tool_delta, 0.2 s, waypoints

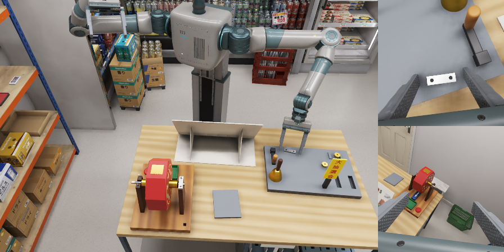R -360 605 1139, 18 51 -84, -93 -20 -32, 128. L 491 1176 950, -12 91 -40, -95 0 30, 88. Base. Camera 1216, -2 72 69, 100 3 0

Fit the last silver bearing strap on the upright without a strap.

R500500500 L501501499500500500460 B500500500
